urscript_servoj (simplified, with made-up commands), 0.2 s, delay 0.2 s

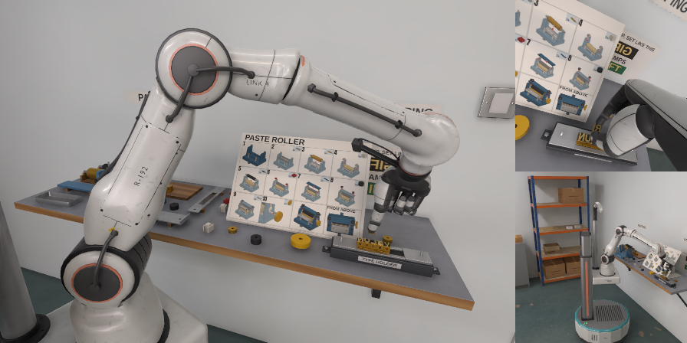R joints 46 21 89 20 71 -85, 572 -317 102, -5 19 -98, 99 11 -3, 3, tips 22 49 176, 23 84 177, 10 64 89, -15 60 80, -31 59 72. Torso joints 355. Base. Camera -119 -447 452, 76 56 -33, 60 -80 2
servoj([0.7944, 0.3647, 1.5548, 0.3436, 1.2392, -1.4831])
rq_move(249)
set_thumb([0.022, 0.049, 0.176])
set_index([0.023, 0.084, 0.177])
set_middle([0.010, 0.064, 0.089])
set_ring([-0.015, 0.060, 0.080])
set_little([-0.031, 0.059, 0.072])
set_torso([0.355])
set_base([0.000, 0.000, 0.0000])

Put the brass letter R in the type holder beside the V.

servoj([0.8383, 0.5996, 1.2446, 0.2080, 1.4712, -1.6695])
rq_move(255)
set_thumb([0.023, 0.062, 0.172])
set_index([0.024, 0.072, 0.173])
set_middle([0.010, 0.063, 0.090])
set_ring([-0.015, 0.060, 0.079])
set_little([-0.030, 0.059, 0.073])
set_base([0.000, 0.000, -0.0001])
